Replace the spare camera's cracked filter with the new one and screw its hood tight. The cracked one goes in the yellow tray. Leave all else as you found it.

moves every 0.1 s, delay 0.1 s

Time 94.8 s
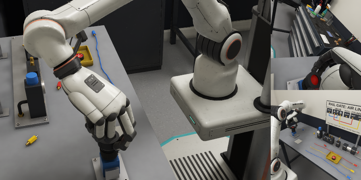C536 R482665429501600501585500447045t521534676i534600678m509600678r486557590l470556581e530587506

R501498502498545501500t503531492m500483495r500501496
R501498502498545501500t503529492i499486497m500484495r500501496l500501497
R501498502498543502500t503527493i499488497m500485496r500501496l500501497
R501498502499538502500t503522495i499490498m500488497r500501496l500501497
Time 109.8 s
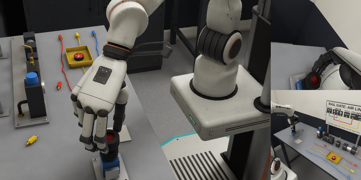C536 R482665429500600501456501410058t522527677i534606678m509606678r486557594l470556584e562572531

R500499501499474500500
R499499501499471499500
R499500501500468499500
R499500501500464499500
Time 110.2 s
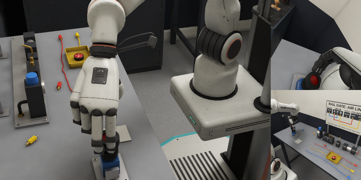C536 R482665429499600500495500400058t522527677i534606678m509606678r486557594l470556584e556573527

R500500501500460498500
R500500501501457498500
R500500500501455499500
R500500500501455498500
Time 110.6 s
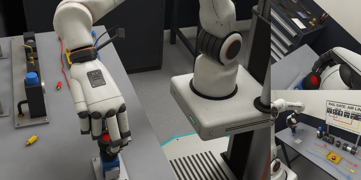C536 R482665429498600499553500415058t522527677i534606678m509606678r486557594l470556584e541578516

R500500501502460498500
R500501500502467498500
R501500500502479499500
R501500501502492499500
